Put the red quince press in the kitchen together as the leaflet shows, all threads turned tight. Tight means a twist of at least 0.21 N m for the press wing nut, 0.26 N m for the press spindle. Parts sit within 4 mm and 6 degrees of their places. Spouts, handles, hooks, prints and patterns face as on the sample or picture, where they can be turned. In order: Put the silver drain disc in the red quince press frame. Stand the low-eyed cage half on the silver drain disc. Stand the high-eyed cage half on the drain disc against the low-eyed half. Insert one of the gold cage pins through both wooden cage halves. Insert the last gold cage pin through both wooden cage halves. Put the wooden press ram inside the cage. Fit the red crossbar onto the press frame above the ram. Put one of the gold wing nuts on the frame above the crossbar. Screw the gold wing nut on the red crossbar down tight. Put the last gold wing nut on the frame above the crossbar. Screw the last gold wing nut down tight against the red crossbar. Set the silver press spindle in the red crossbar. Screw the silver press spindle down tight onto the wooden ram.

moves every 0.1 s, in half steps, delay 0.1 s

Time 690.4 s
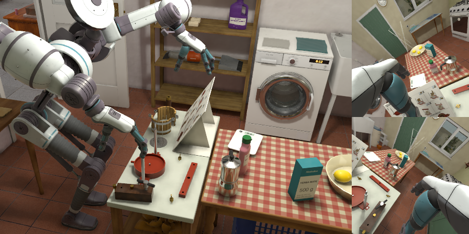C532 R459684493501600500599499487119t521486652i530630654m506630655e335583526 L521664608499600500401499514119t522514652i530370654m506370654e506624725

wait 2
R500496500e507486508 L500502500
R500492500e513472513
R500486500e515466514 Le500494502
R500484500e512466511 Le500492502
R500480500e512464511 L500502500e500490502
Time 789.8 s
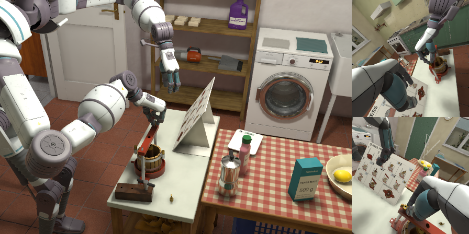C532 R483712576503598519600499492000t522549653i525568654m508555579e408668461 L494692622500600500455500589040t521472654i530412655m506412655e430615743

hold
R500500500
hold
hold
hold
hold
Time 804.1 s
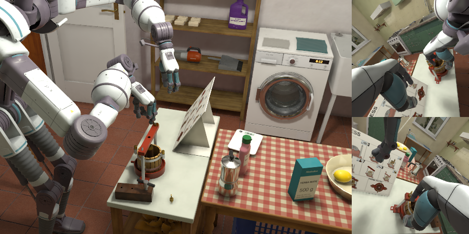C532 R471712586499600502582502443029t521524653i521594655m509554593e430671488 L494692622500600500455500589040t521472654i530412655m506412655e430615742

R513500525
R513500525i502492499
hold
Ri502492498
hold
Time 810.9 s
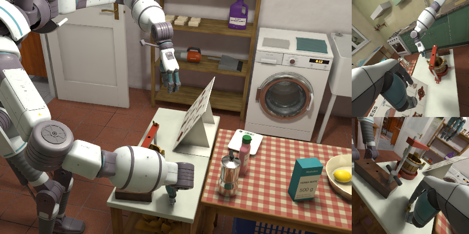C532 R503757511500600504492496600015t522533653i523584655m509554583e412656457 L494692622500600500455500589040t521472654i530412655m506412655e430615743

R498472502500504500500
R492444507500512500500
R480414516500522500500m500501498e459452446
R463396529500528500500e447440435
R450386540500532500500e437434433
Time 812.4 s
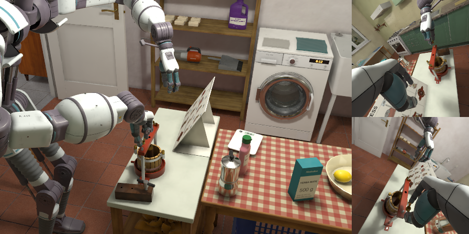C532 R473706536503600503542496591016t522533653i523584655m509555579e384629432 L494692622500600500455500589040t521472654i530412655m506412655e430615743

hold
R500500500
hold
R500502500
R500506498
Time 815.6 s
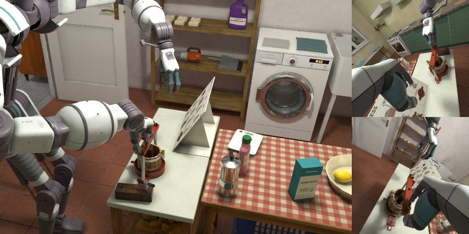C532 R472712536503600504542495591028t521525653i522592655m509554587e384631432 L494692622500600500455500589040t521472654i530412655m506412655e430615743

hold
Rm500500503
hold
hold
R480496500491500502500
R462492498487500503500
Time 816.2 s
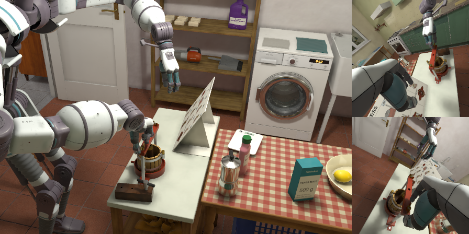C532 R471712536502600502542497591028t521525653i522592655m509554593e384631432 L494692622500600500455500589040t521472654i530412655m506412655e430615743

R461492489489500504500
R480496479
R516498481
R546500488500496500500
R546502477500494500500
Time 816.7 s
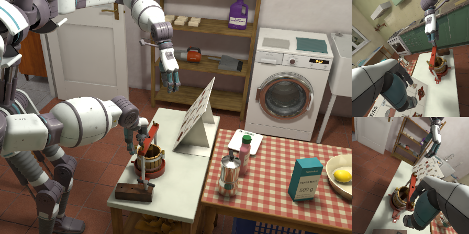C532 R470711532501600497541502591028t521525653i522591655m509554593e383630432 L494692622500600500455500589040t521472654i530412655m506412655e430615743

R530502458500494500500
R494500452500494500500
R464500461500494500500
R449500491500494500500e468484487
R454500523500494500500i500498500
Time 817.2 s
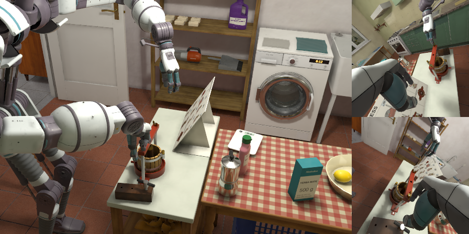C532 R468711523501600497536502593028t521524653i522592655m509554593e378628429 L494692622500600500455500589040t521472654i530412655m506412655e430615743

R482500545500494500500
R511502552500492502500
R539502535500492502500
R554500508500494500500i500502500
R546500476500494500500
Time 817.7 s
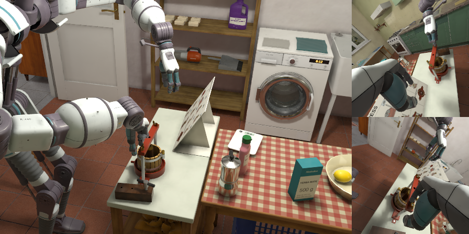C532 R471711532501600497530503595027t521524653i522591655m509554593e386630433 L494692622500600500455500589040t521472654i530412655m506412655e430615743

R526500455500494500500
R495500450500494498500
R466500462500494498500
R451500491500494500500e468486487
R454502521500494500500
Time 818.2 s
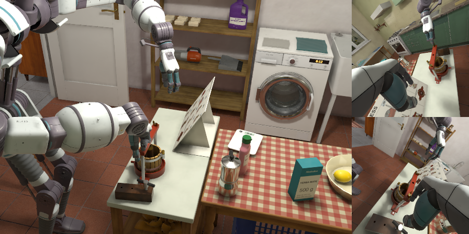C532 R469711523501600498525502597028t521524653i522592655m509554593e380628430 L494692622500600500455500589040t521472654i530412655m506412655e430615743

R480502545500494500500
R507502551498494502500
R537500537500492502500
R555500510500492500500
R548502478500494500500
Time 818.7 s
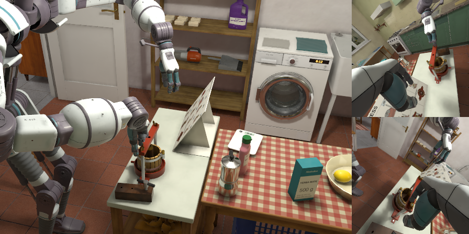C532 R472712532501600497519503598028t521524653i522591655m509554593e389631434 L494692622500600500455500589040t521472654i530412655m506412655e430615743

R526500455500494500500e500494498
R493500449500494500500i499499499e476486487
R468500460500494500500
R453500492500494500500
R454500521500494500500
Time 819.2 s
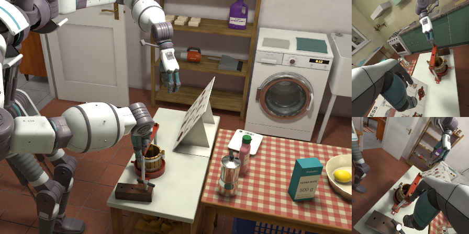C532 R470712523502600497513502599028t521524653i522592654m509554593e384629432 L494692622500600500455500589040t521472654i530412655m506412655e430615743

R478500544500494500500i499499500
R507500551500494500500
R537502537500494500500i499501501
R555502512500494500500e550506523
R548500480500492500500
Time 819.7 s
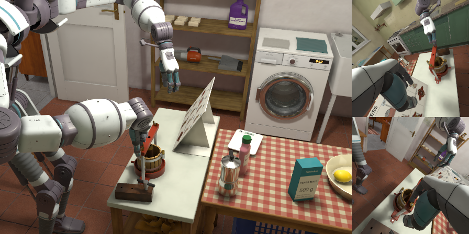C532 R473712532502600497508503600028t521524653i522592655m509554593e391632435 L494692622500600500455500589040t521472654i530412655m506412655e430615743

R528500455500492500500i499500500
R495502450500494500500
R468500460500496500500
R453500492
R452500520498506500500
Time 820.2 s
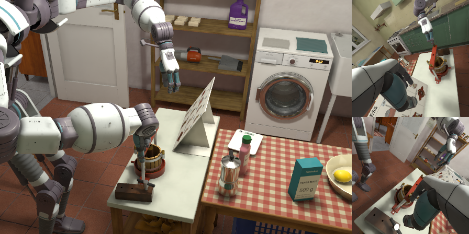C532 R471712523502600498503502600028t521524653i522592655m509554593e386631433 L494692622500600500455500589040t521472654i530412655m506412655e430615743

R464502533498530500500i500499499
R477502530500552502500e467486484
R486500528502562500500i499501500
R490500526502564500500i499504501
R494500527502562498500e474518496
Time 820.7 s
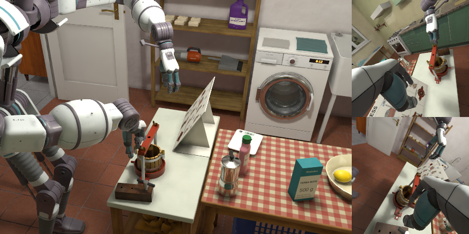C532 R465712530500600497544503590025t521524653i523585654m509554593e379628430 L494692622500600500455500589040t521472654i530412655m506412655e430615743

R501500525500552498500i498509501e482526500
R504500519500540498500i498511501
R507500514500522500500i497514501
R508502508500508500500i497516502
Ri497519502
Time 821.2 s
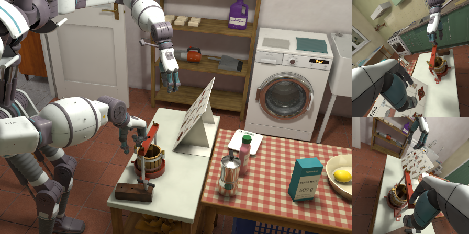C532 R464712533499600498569502572023t521525653i523582653m509554593e376632430 L494692622500600500455500589040t521472654i530412655m506412655e430615742

Ri497521502
Ri496523501
R509502506500504500500i496524501
R514500511502524500500i496525501
R518500518502542498500i496527501
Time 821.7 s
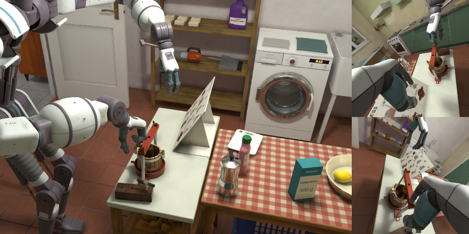C532 R464712534499600499573502568024t521525653i523583654m509554593e376633430 L494692622500600500455500589040t521472654i530412655m506412655e430615742

R521498515500534498500i496528500
Ri495531500
Ri495533500
R518500504i495536500
R516500503i494538500
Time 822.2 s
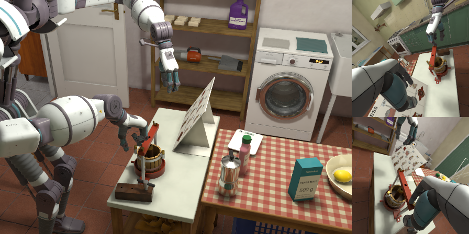C532 R464712535499600499582501557023t521525653i523582653m509554593e376635431 L494692622500600500455500589040t521472654i530412655m506412655e430615743

R504498499498502498500i494540499
R497494497i494541499
R500480500i495540497
R509464504i495535497
R515464505
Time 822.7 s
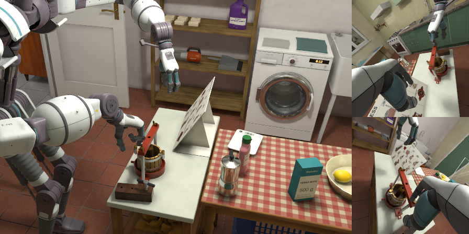C532 R462708535500600499583501556037t521525653i519610654m509554593e374633429 L494692622500600500455500589040t521472654i530412655m506412655e430615743

Ri499502500
Ri503475502
Ri503471502
Ri503480500
Ri501491500
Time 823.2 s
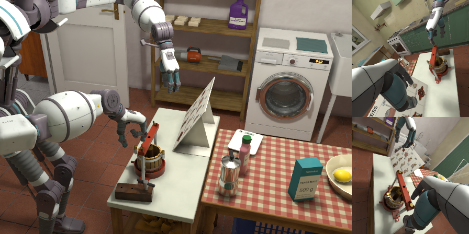C532 R463707535500600499583501556030t521524653i521596655m509554593e374633430 L494692622500600500455500589040t521472654i530412655m506412655e430615743

hold
hold
R500476500t500498500
R500454498500496500500
R507450489500492498500t500502500i500496500m500500499
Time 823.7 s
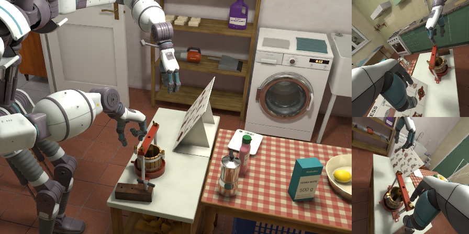C532 R463702535500600498582501557030t521523653i522592655m509554593e374631429 L494692622500600500455500589040t521472654i530412655m506412655e430615743

R513466480500488498500t500501500i500499500m499500500
R524494464502486500500i500499500
R531524454502482500500t500505499i501495499m500500499
R538558441502476498500t500501500i500499500m501500500e493496496
R541580437503472497500e502504500
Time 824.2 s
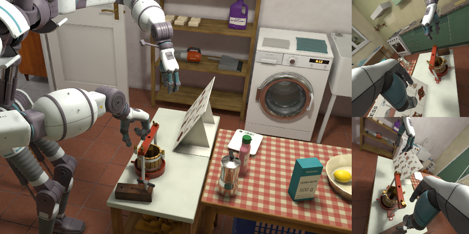C532 R469703525501600499573499569024t522527653i522588654m509554592e371628428 L494692622500600500455500589040t521472654i530412655m506412655e430615743

R538596441503470497500m500500501
R529600453503470497500i500501500
R519594469502474498500
R510582482502478498500
R504562491502482498500
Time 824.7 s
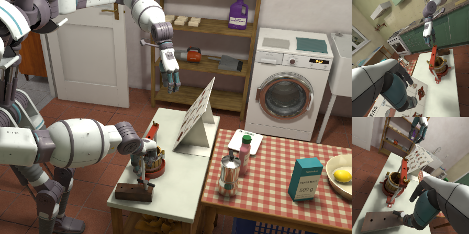C532 R477728514503600503554496584026t521526653i522590655m509554593e376636430 L494692622500600500455500589040t521472654i530412655m506412655e430615743

R501542496500488498500
R500522500
hold
hold
hold
R502514500500498500500t500503500i500497500
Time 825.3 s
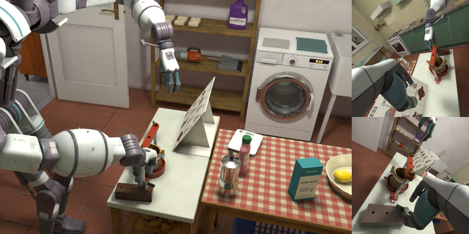C532 R477734514503600503549496587026t521526653i522590655m509554593e377639432 L494692622500600500455500589040t521472654i530412655m506412655e430615743

R502528500t500507500i501494500e511508507
R500538500t500510500i501491500e511510507
R500534500t500511500i501489500
R500524502t500510500i501489500
Rt500501500i500498500
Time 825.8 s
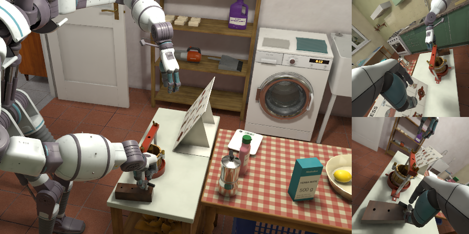C532 R477741514503600503548496588010t522536653i523580655m509554593e379641433 L494693622500600500455500589040t521472654i530412655m506412655e430615743

Rt500506498i501493498m500500497
Rt501512496i502488496m500499496
Rt502517495i503483495
R500500500m500500496
Rm500500496
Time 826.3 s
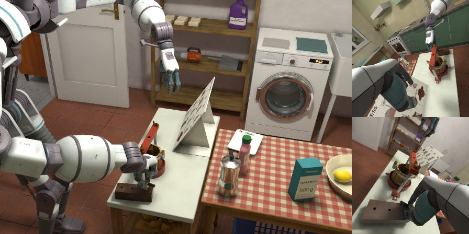C532 R477741514503600503548496588004t522540652i524575654m509553589e379641433 L494692622500600500455500589040t521472654i530412655m506412655e430615743

Ri502486495m500500496
Rm500500496
Rm500500496
hold
Rm500500496
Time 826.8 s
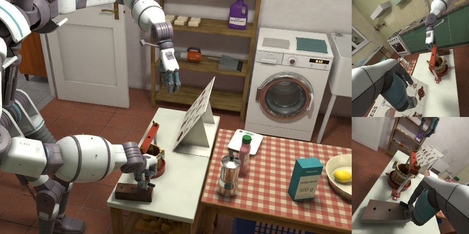C532 R477741514503600503548496587004t522540652i525575654m509554583e379641433 L494692622500600500455500589040t521472654i530412655m506412655e430615743

R500496500
R500476500
R500448500500502500500m500502499
R502414500500512500500
R499390504500522500500
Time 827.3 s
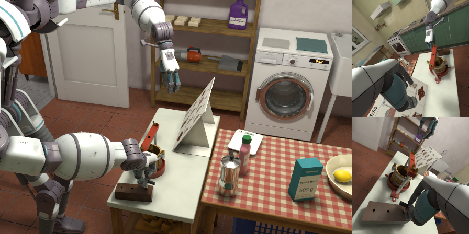C532 R477734514503600503550496587005t522540652i525575654m509555579e376637431 L494692622500600500455500589040t521472654i530412655m506412655e430615743

R500378510500534500500
R500378520500542500500
R500380539502546500500
R500388555502548500500
R502402574500548500500
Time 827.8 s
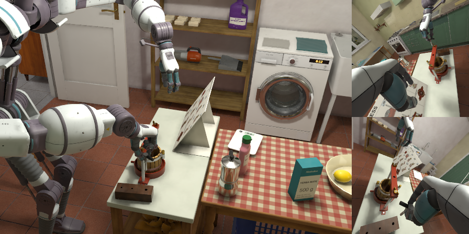C532 R477703520505600502576495565005t522540652i525575654m509556579e371628428 L494692622500600500455500589040t521472654i530412655m506412655e430615743

R502416593500548500500
R502436609502548500500
R503456613500544500500
R503482605500532500500
R502504591500518500500
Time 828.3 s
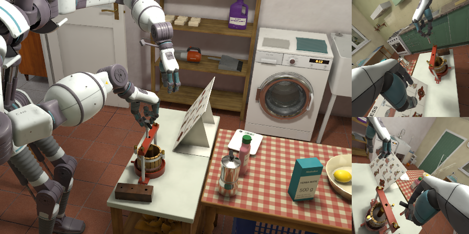C532 R477685545506600502596494529005t522540652i525575654m509556579e393637438 L494692622500600500455500589040t521472654i530412655m506412655e430615743

R497534567
R497550542
R498550520
R498538508
R499522504
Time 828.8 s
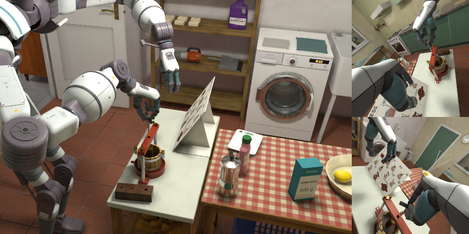C532 R477694558505600501597494524005t522540652i525575654m509556579e401647445 L494692622500600500455500589040t521472654i530412655m506412655e430615743

hold
hold
hold
Rt503515496m500500499
R500504498498500500500
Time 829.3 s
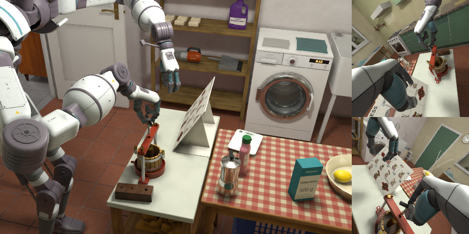C532 R477696559505600502597494524005t522540652i525575654m509556579e401648445 L494692622500600500455500589040t521472654i530412655m506412655e430615743

R498508498
R498510500496500499500
R500510502
R500512502
R500512500
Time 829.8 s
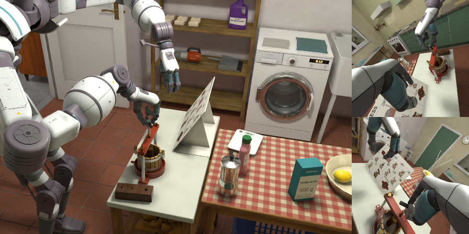C532 R477699559506600499597494524005t522540653i525575654m509556578e401649446 L494692622500600500455500589040t521472654i530412655m506412655e430615743

R498512498
R500510500
R500510500
R500510500
R500510500e498498500
